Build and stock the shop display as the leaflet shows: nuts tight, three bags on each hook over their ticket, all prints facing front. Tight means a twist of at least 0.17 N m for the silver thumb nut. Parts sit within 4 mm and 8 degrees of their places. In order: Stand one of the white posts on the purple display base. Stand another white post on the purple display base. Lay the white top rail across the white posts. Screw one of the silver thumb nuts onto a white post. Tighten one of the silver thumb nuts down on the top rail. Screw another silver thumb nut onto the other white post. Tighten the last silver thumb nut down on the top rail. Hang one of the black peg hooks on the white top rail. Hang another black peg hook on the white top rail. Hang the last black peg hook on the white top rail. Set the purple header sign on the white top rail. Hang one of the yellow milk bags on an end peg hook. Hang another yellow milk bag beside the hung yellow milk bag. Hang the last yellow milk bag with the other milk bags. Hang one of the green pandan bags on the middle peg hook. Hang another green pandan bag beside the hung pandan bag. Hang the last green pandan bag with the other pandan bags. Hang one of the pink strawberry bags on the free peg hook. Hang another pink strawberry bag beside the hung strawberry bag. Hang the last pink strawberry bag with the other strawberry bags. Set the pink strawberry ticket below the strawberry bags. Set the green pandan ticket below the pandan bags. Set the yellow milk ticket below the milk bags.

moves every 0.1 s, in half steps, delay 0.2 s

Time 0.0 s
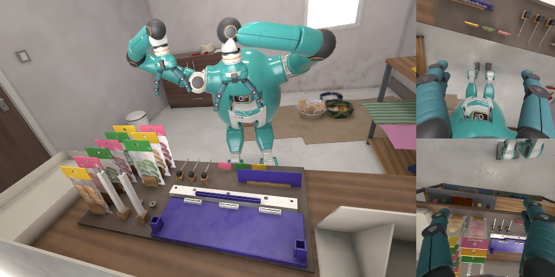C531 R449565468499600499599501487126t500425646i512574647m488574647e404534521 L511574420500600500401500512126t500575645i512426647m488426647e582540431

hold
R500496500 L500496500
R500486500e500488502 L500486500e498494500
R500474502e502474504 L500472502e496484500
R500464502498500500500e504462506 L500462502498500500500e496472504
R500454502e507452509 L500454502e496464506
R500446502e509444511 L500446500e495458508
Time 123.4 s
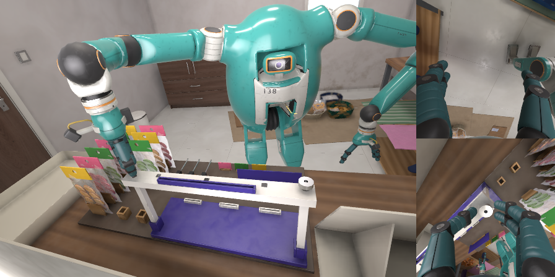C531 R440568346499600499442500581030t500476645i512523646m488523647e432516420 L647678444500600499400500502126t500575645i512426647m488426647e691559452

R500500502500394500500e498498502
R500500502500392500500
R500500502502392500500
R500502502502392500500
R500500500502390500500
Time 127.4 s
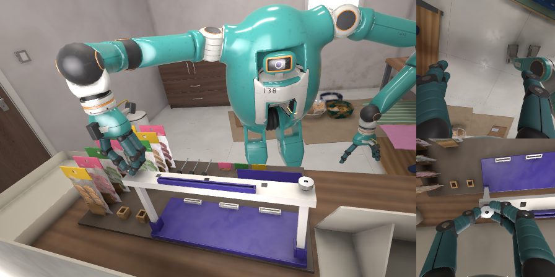C531 R439568347500600499586500449013t500484645i512514646m488515647e432519421 L647678444500600499400500502126t500575645i512426647m488426647e691559452

R502498500500610500500
R502498500500608500500e502494500
R502500500498608500500
R500498500498608500500
R500498500500608500500
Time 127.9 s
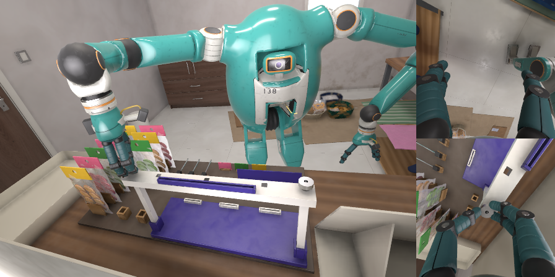C531 R440568347500600499502499400013t500484645i512514646m488515647e431518421 L647678444500600499400500502126t500575645i512426647m488426647e691559452

R502500500500610500500
R502500500498610500500e500492500
R500498500498608500500
R500498500498608500500
R500498498500608500500t500511496i500492497m500489496
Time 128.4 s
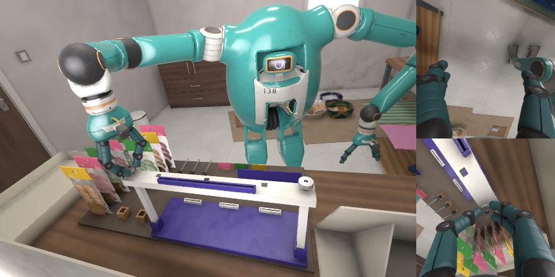C531 R440568347500600499416499445013t500484645i512514646m488515647e432517421 L647678444500600499400500502126t500575645i512426647m488426647e691559452

R500500498500608500500
R500500498498610500500i500493497m500490496e502494500
R500500500498610500500i500492497m500489496
R500498500498606500500t500514494i500491496m500488495
R500500500500590500500t500515494i500490496m500486495
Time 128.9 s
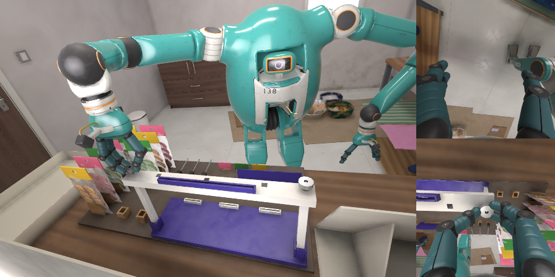C531 R440568346500600499409500542014t500484645i512514646m488515647e432516421 L647678444500600499400500502126t500575645i512426647m488426647e691559452

R500500500500570500500t500514494i500491496m500487495
R500498500500540500500t500511496i500493498m500490496
hold
hold
Ri500493497
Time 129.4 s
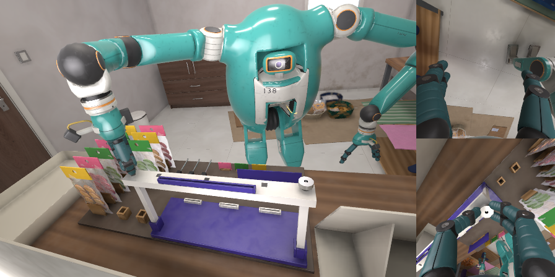C531 R440568346500600499451500587014t500484645i512514646m488515647e432517420 L647678444500600499400500502126t500575645i512426647m488426647e691559452

hold
Rt500506498i500496499m500494498
Rt500501500i500499500m500499500
Rt500499500i500501500m500501500
R500500500t500497500i500503500m500502500
Rt500496500i500504500m500504500
Rt500494500i500507500m500506500
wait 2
